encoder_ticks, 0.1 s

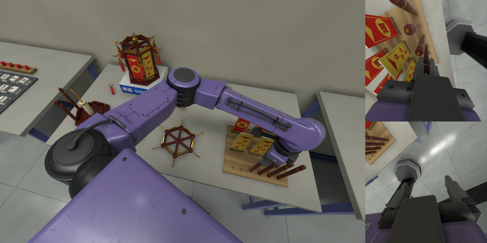R joints 133 100 76 125 -7 -161 100, 331 -420 354, 0 0 -100, 0 -100 0, 94. L joints 85 4 87 85 -62 -104 18, 436 -92 161, 0 0 -100, -99 11 0, 15. Torso joints 808. Base. Head 37 57. Camera 106 41 710, 43 33 -84, 61 -80 0
3563,3187,2915,3473,1971,215,3190,94,3013,2090,3036,3019,1337,868,2255,15,808,0,0,2048,2472,2700

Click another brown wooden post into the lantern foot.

3560,3184,2921,3472,1977,212,3196,94,3025,2159,3047,3095,1354,849,2268,0,806,0,0,2048,2472,2700
